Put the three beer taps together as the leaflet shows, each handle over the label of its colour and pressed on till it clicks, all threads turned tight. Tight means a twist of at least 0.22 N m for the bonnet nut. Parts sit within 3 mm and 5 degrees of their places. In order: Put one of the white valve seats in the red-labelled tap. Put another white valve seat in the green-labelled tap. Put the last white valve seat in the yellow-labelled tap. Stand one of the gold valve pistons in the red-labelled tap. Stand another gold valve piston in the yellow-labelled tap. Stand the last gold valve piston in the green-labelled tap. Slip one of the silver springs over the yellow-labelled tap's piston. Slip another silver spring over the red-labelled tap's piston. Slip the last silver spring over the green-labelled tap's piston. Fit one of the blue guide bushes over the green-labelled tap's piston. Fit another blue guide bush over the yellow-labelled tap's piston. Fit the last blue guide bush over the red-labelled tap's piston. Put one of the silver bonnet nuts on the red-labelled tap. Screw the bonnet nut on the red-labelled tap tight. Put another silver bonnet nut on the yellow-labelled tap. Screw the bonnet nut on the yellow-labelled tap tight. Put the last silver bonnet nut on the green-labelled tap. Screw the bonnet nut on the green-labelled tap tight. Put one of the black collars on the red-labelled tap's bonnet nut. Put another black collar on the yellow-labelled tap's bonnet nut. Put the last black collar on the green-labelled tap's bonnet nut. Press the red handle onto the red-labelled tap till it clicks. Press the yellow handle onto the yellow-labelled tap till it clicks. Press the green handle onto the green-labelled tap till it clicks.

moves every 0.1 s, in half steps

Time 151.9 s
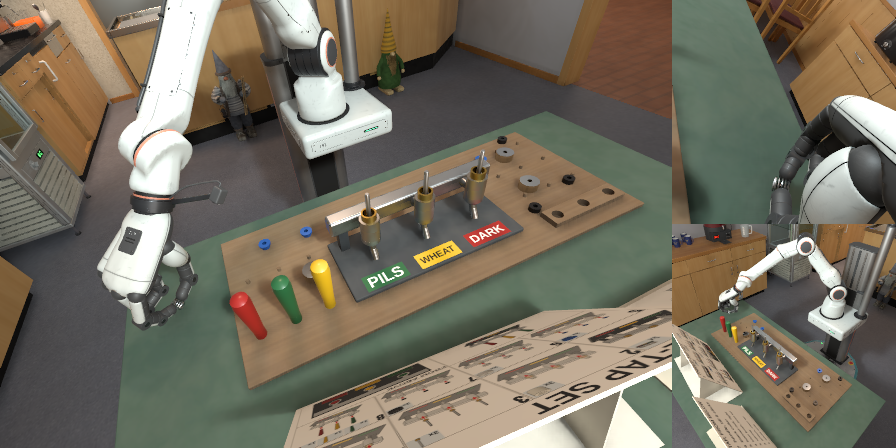C544 R408622330493600499462497408003t524547655i526581657m509562594r486559584l469558576e453505445

R502498500506500517500
R500498502508500519500
R502496500509500521500
R502496500509502523500
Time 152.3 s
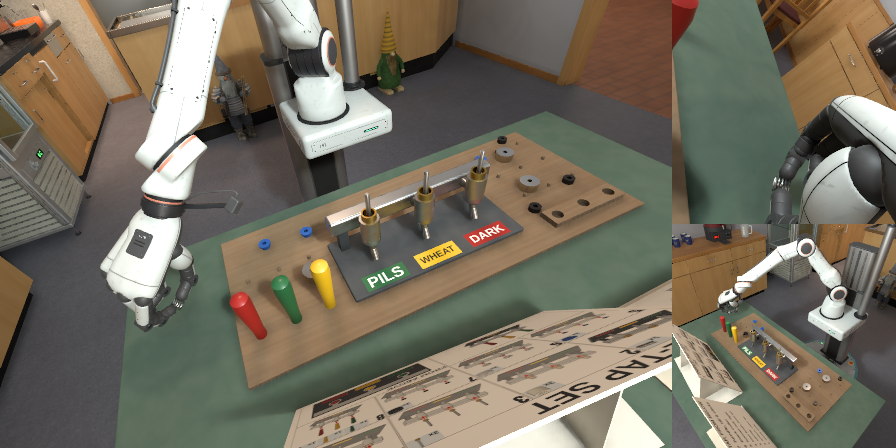C544 R408622330478597505462497407003t524547655i526581657m509562594r486559584l469558576e456505443

R502498500509502525500
R502500500510500527500
R502504500513500530500
R502506500513500532500
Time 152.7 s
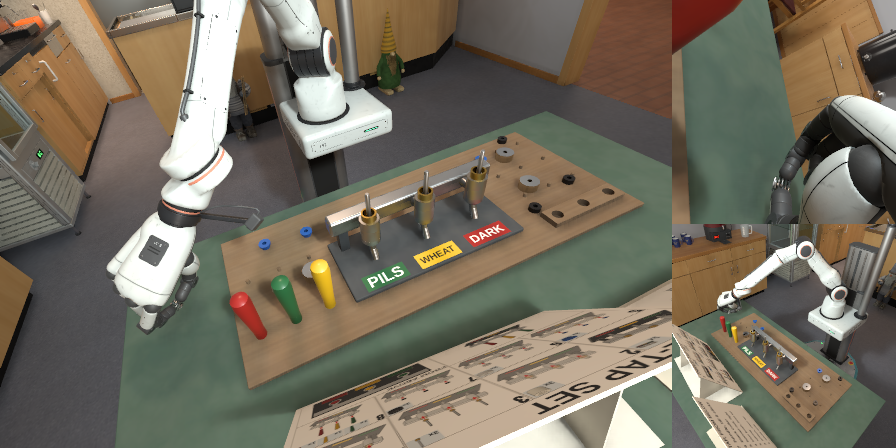C544 R407622330461591513462497408003t524547655i526581657m509562594r486559584l469558576e460508439

R504508499513500532500
R504510501513500530500
R502510502512500528500
R500508502510502527500
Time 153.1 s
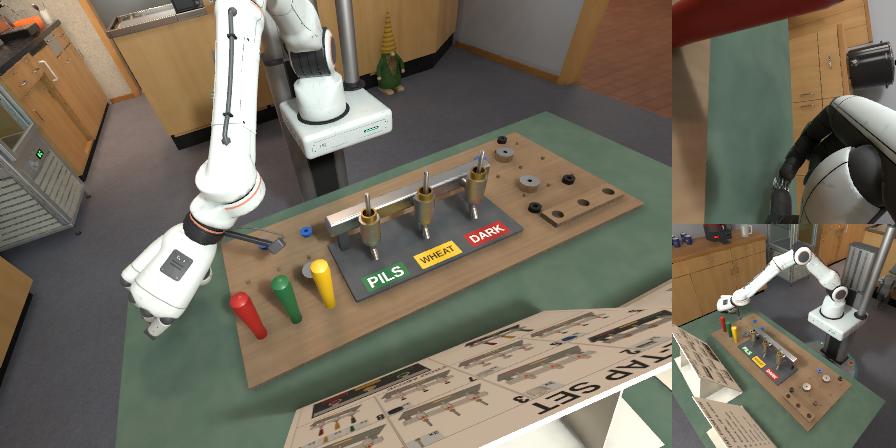C544 R406624330442579521462497407003t524547655i526581657m509562594r486559584l469558576e464513433

R502504502509502521500
R502502502505500513500
hold
R500498502501500504500
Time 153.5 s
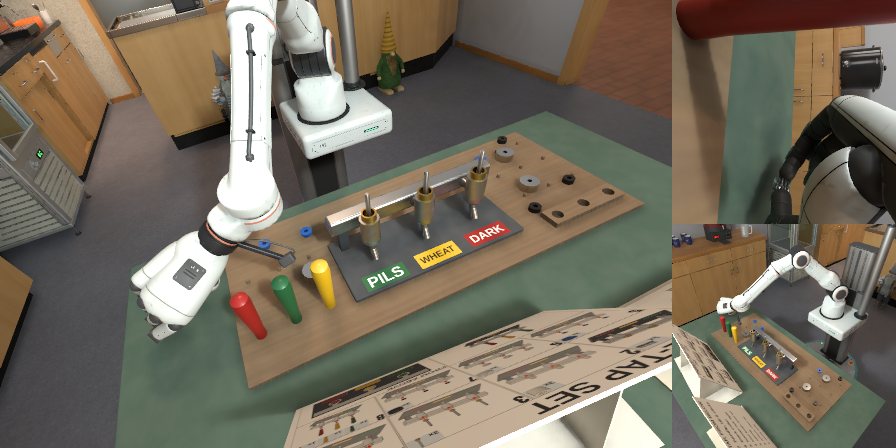C544 R406625330435572524462496408003t524547655i526581657m509562594r486559584l469558576e466516430

hold
R500500502
hold
R497504505500500498500
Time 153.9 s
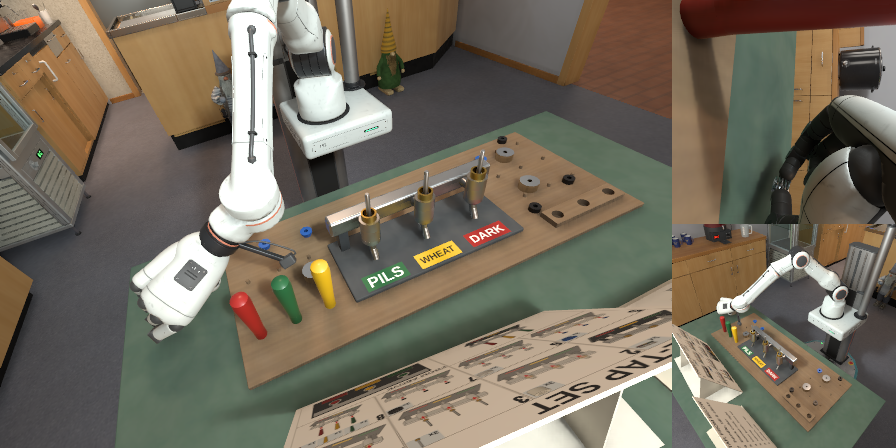C544 R406625330434571524462496408003t524547655i526581657m509562594r486559584l469558576e466516430

R497508507
R497508505
R498504502
R500502502t501504498i500498499
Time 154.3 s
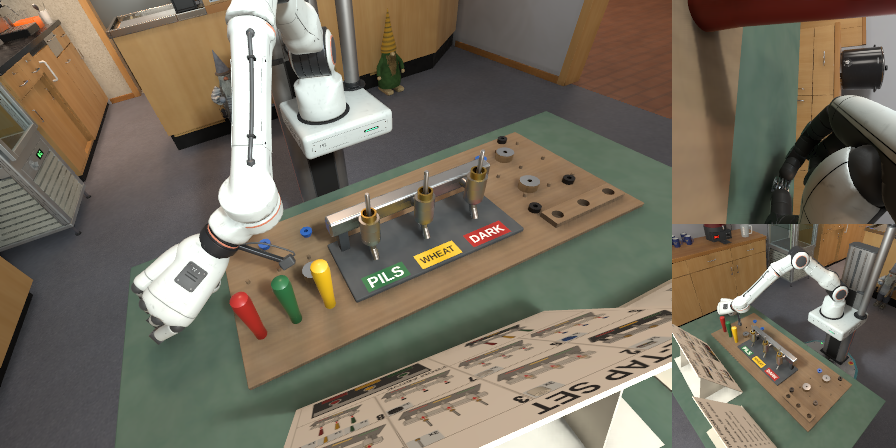C544 R406627330434571524462497408003t524547655i526581657m509562594r486559584l469558576e466517430

R502502502
R502502502
R502502502
R504502501
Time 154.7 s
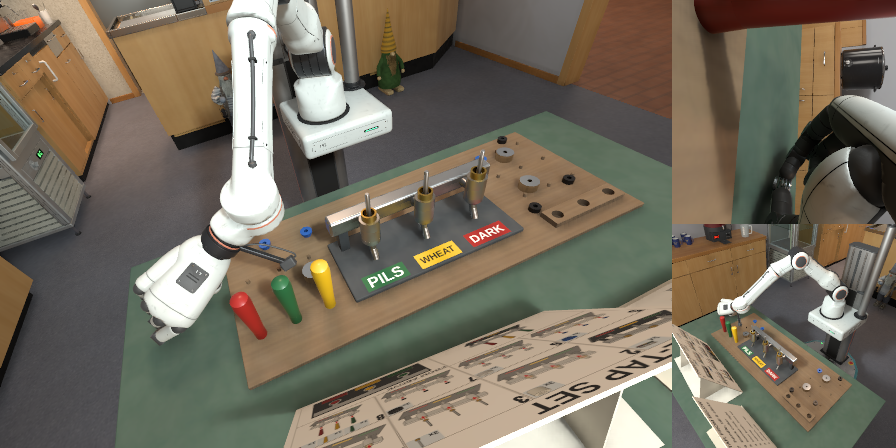C544 R406627330434571524462496408003t524548654i526581657m509562594r486559584l469558576e466517429

R504502501t501502500
R500496502
Rm500500501l501499501
Rt500503499r500500501
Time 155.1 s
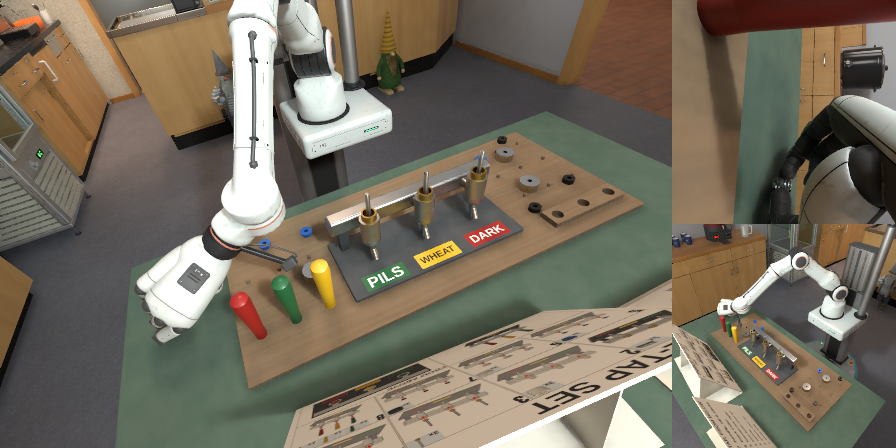C544 R406627330434571524462496408003t525547655i526581657m509562594r486559584l469558576e466517429

hold
hold
hold
Rt500501499i500499499
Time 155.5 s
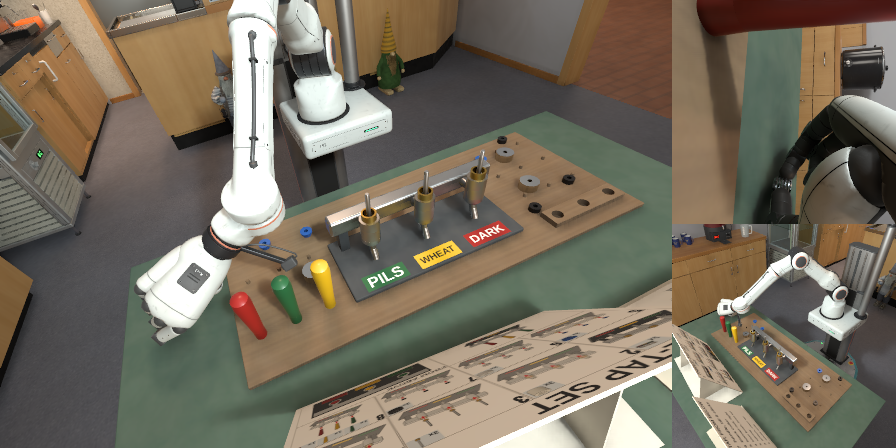C544 R406627330434571524462496408003t525548655i526581657m509562595r486558585l470557577e466517429

Rt501500500i500499500
Rt500499500i500501500
Rt500498500i500502500
Rt500497500i500503500
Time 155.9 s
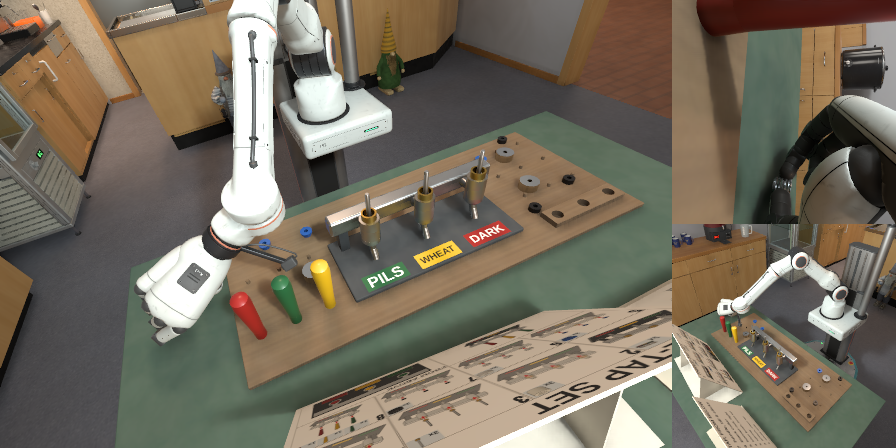C544 R406627330434571524462496408005t525546655i525583657m509562595r486558585l470557577e466517429

Rt500497500i500503500
Rt500493500i499509499m500500503r500500503l500499502
Ri499509499m500499507r500498504l501498504
Rt500497500m500499508r500498505l501498504
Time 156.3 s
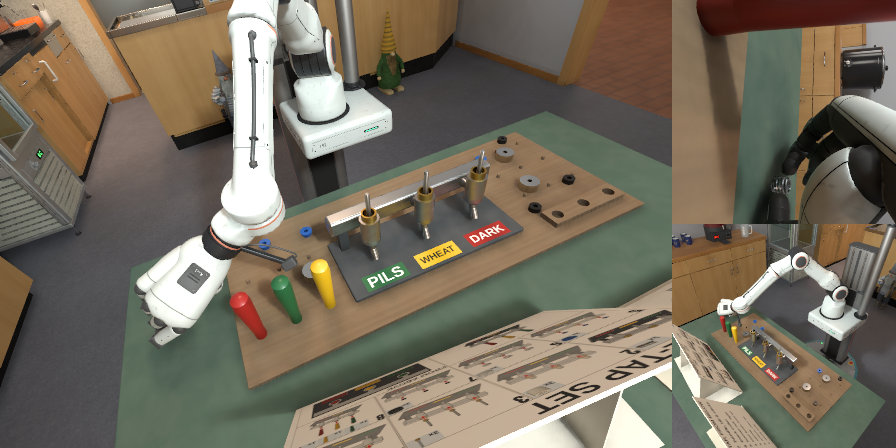C544 R406627330434571524462496408015t525540655i525591657m509562598r486558588l469556579e466517429

Rr500499504l501499504
Rm499500503r500500503
Rr500500503l500500502
R502494502m500500501r500500502l500500502
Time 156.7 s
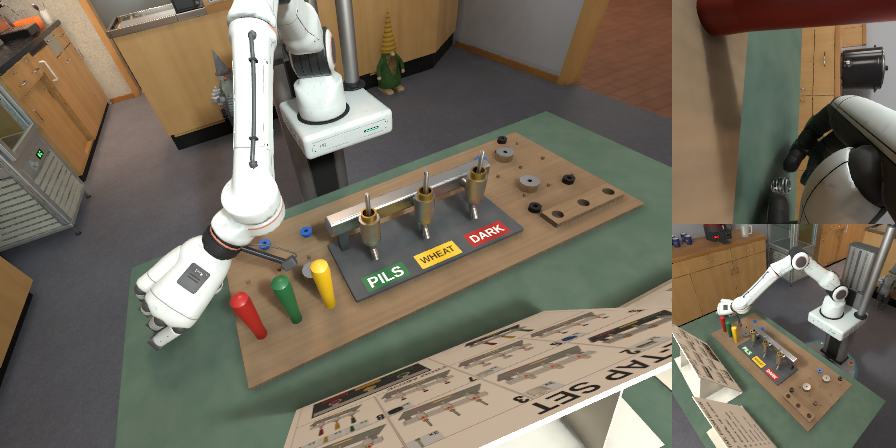C544 R406627330434571524462496408017t525540655i525594657m509561604r486557592l470555583e466517429

R502488502
R502478502500500498500
R500468502499500496500m500501501
R500460502498502492500
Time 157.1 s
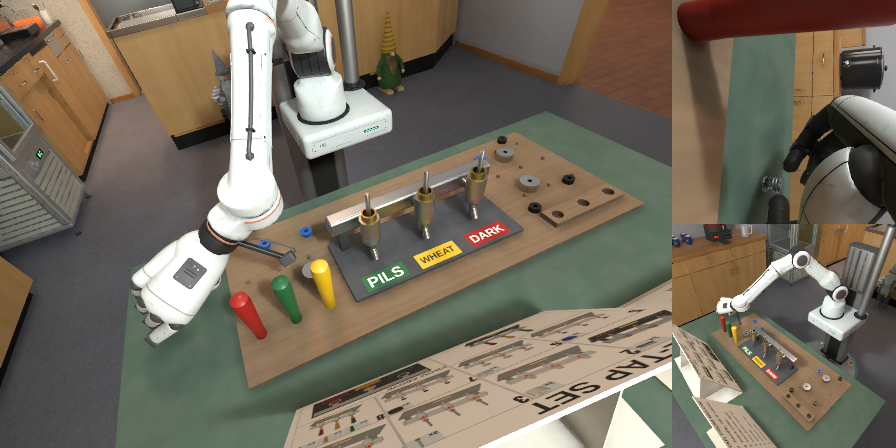C544 R407623330435572524462497407017t525540655i525594657m509561605r486557593l470555584e466515431

R498460502495506487500
R498464502492510481500
R497474503489512476500
R498480502486512472500
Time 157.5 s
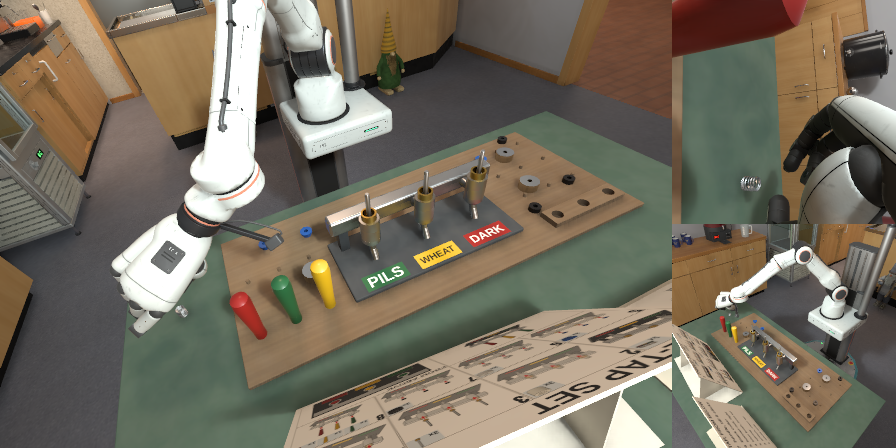C544 R407617330445580524457497410017t525540655i525594657m509562606r486557593l470555584e464511435

R497480505483514471500
R499480504483514469500
R497482503481514469500
R497486503479516470500
